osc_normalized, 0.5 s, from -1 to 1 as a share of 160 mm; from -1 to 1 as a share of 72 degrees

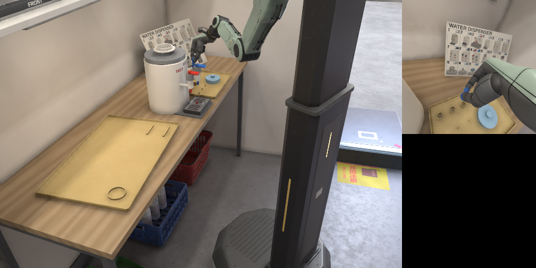R 749 -223 972, 14 35 -93, 94 -35 1, 1, tips 19 42 148, 22 71 150, 8 53 76, -13 50 68. Base. Camera -609 1018 1683, 61 -57 -55, -70 -71 -4

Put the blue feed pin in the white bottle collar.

[-0.248, 0.322, 0.666, -0.001, -0.001, -0.006, 1.00, 0.000, 0.000, 0.000, 0.000, 0.000, 0.000, 0.000, 0.006, -0.007, 0.000, 0.012, -0.004, 0.000, 0.000, 0.000]
